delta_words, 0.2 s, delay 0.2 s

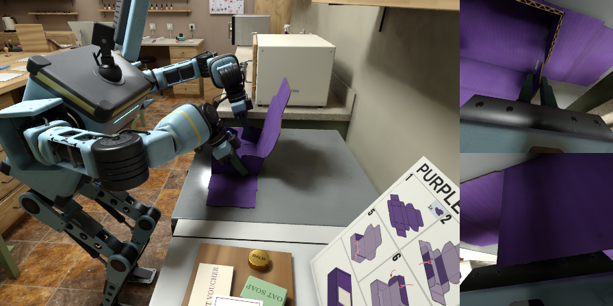R 42 470 753, 58 81 -7, 11 0 99, 2. L 65 430 972, 31 95 -6, 6 4 100, 16. Base. Camera 491, 0 48 88, 100 0 0

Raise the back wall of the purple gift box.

R right 2 down 11 near 3 tipright 1 close 2 L right 2 away 1 cw 1 close 16
